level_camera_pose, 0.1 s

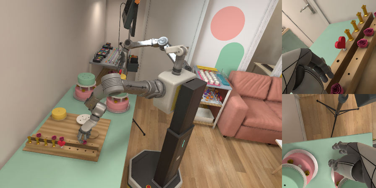R -163 686 1719, -69 41 -59, 31 91 27, 45, tips 26 88 116, 35 145 115, 6 155 121, -23 146 116. L -245 934 922, -2 100 -4, 56 4 83, 37, tips 14 -24 134, 25 -77 135, 7 -78 135, -11 -43 71. Base. Camera 1027, 7 50 86, 99 -15 0
R459671680431541441531591527045t500500500i500500500m500500500r500500500 L439733480498600496556504583037t500500500i500500500m500500500r500500500 B500500500

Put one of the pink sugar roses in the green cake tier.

Rt500501500 L439739480498600496556505582037i500500499
